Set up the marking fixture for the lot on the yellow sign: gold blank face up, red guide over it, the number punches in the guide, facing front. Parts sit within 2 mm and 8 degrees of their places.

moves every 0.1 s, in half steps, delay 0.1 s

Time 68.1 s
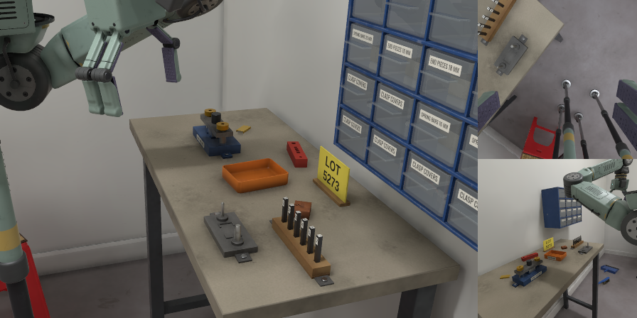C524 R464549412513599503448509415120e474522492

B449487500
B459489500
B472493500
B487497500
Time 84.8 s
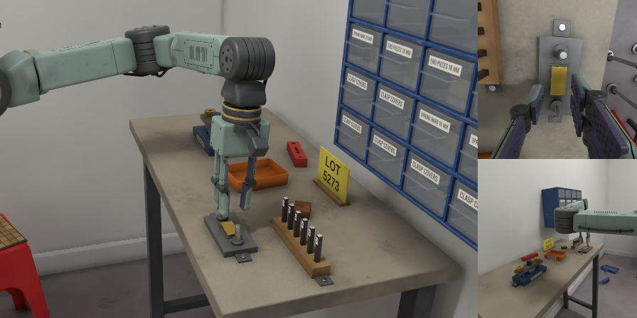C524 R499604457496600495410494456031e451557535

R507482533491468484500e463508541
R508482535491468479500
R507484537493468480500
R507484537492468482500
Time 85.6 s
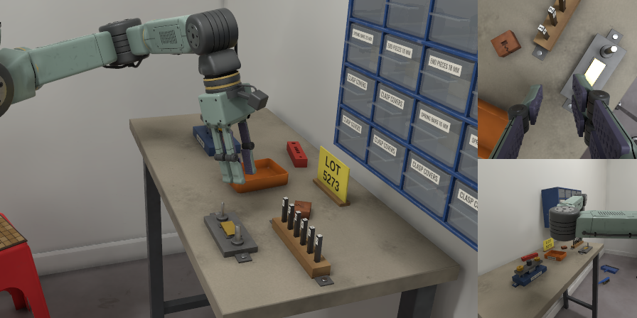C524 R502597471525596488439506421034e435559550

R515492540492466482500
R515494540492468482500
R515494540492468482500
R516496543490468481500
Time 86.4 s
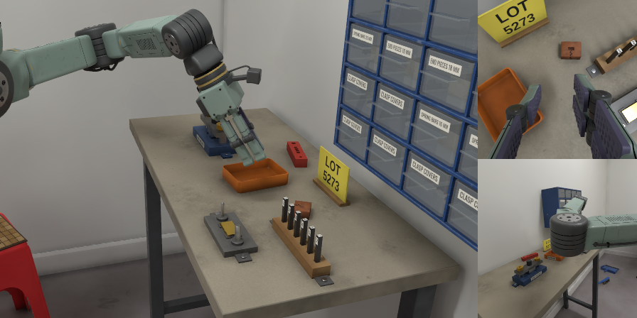C524 R508595488553585495484505401037e419564559

R519496546491464486500
R519498546492464488500
R519500544491464490500
R521502545490464492500
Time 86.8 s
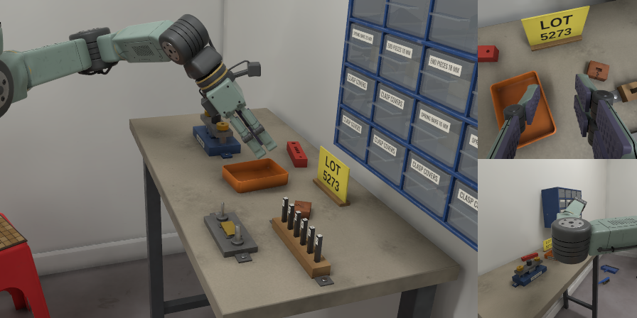C524 R512594498562579506513498401040e415567560

R521502547491462495500
R521502547491462496500
R519504544490462498503
R521506545492462499500
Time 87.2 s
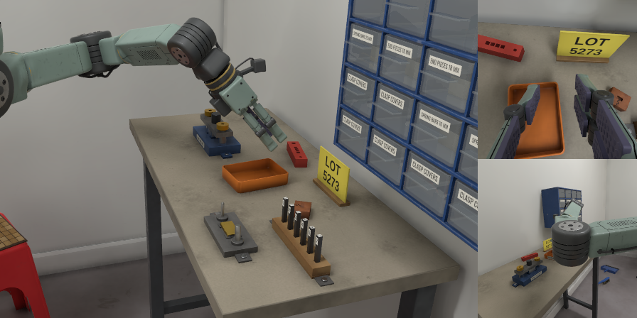C524 R516595507562577516536491407040e416568560

R520506542493462502500
R522506543492462503500
R520506542492462503500
R520506542494462504500
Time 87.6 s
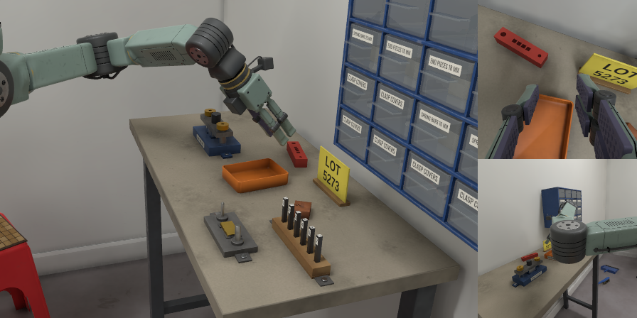C524 R521596517554579529563485424043e422568557

R521508540496462505500
R522508543495462507503
R521510540495462507500
R519510540495462509504
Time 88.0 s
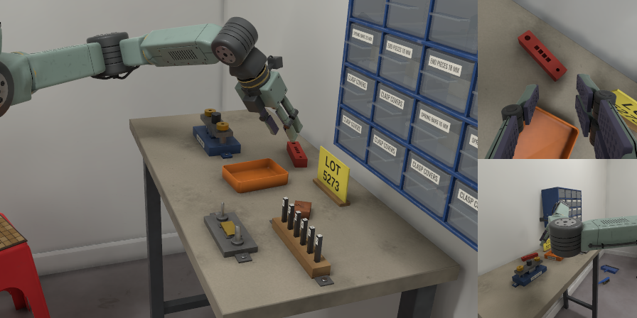C524 R525598526541583538582485444045e429567553

R520510538496462509500
R522510538498464510500e538472474
R522512538500464511500e537460471
R522510538500462511500e542454465
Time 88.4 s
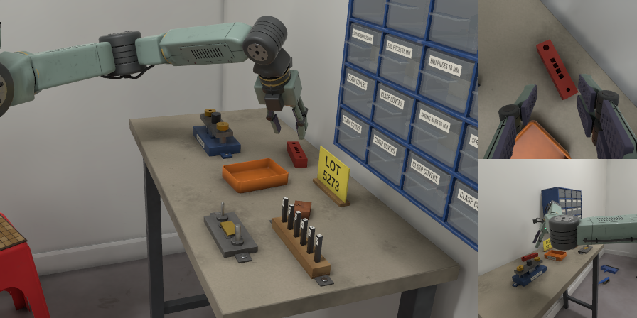C524 R529600533526586544593490466047e436564549

R521512534499464513500e544464459
R519512533499466513503e545468455
R516514530501466509500e543480456
R514516525503468503500
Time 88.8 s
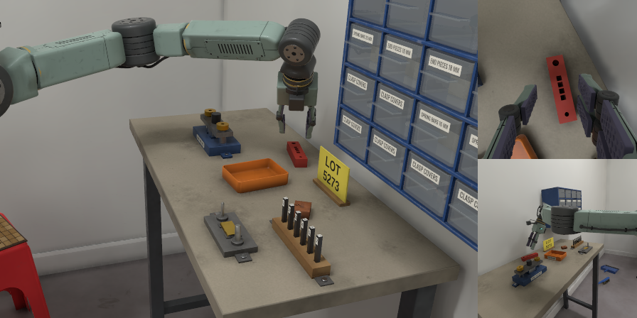C524 R534603542503588548600499495050e447555539

R509518514504478500500
R504520506504488500500
hold
R500506500
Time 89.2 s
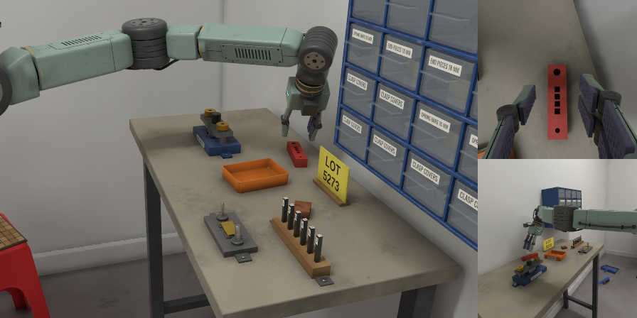C524 R536606545495587550600500509050e450556535

hold
hold
R501516498500500500495
R501532498500500500491
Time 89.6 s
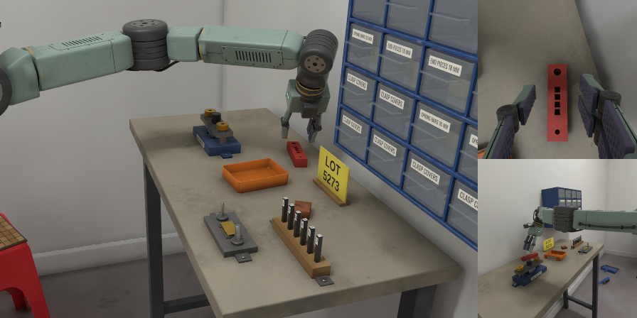C524 R536608544495586550600500509049e451557535

R501540498
R502534501500498500497
R500530500
R500524500
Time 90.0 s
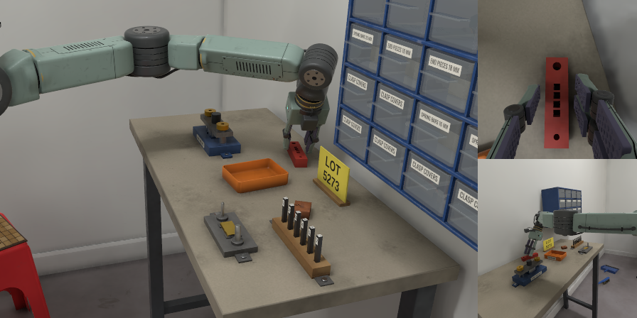C524 R536615544494586550599500510040e451561535

R500512500
hold
hold
R500500500498500499460
hold
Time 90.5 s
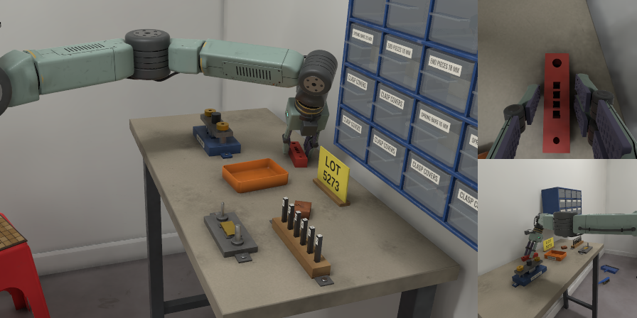C524 R536617544495586550599500510040e451562535

hold
hold
hold
hold
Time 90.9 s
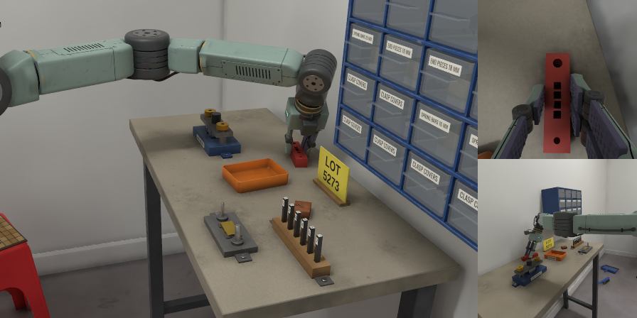C524 R536617544495587549599500510028e451562535

hold
hold
hold
hold
R499484497503510499500
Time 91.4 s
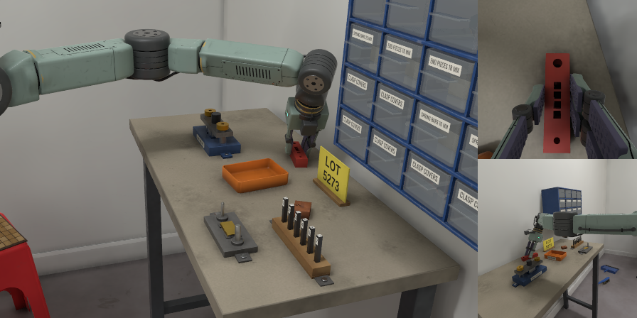C524 R536617544495587549599500510028e451562535

R500468496503518497500
R496456494502528494500
R492456488503536493500
R488462482505538491500
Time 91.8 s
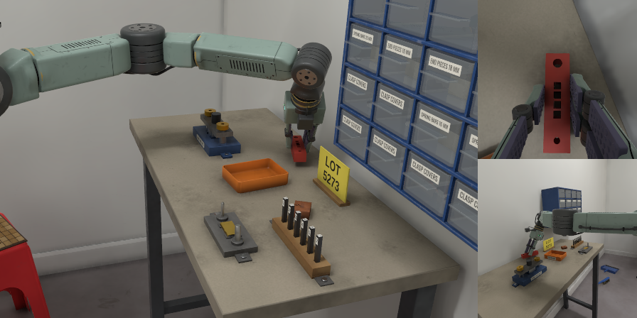C524 R535611543505586551600497495028e445558541

R485466477506538490500
R484472475509536488500
R482476474510534485500
R479480471511534483500
